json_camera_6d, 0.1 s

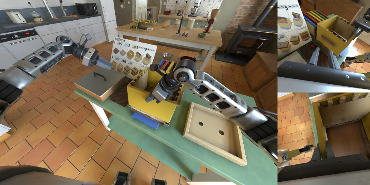R 49 28 450, -45 45 77, 49 -60 63, 15. L -166 -150 521, 83 33 44, 9 71 -70, 30. Base. Head 9 46. Camera 515, 0 -69 -72
{"right": {"position": [0.049, 0.028, 0.450], "rotation": [-0.748, -0.662, -0.054, 0.488, -0.603, 0.631], "gripper": 0.015}, "left": {"position": [-0.166, -0.150, 0.521], "rotation": [0.546, -0.618, -0.566, 0.087, 0.714, -0.695], "gripper": 0.030}, "base": [0.000, 0.000, 0.000], "head": [0.156, 0.802]}

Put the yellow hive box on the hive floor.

{"right": {"position": [0.053, 0.028, 0.449], "rotation": [-0.761, -0.646, -0.062, 0.489, -0.633, 0.600], "gripper": 0.000}, "left": {"position": [-0.166, -0.150, 0.520], "rotation": [0.546, -0.617, -0.566, 0.087, 0.714, -0.695], "gripper": 0.030}, "base": [0.000, 0.000, 0.000], "head": [0.153, 0.802]}
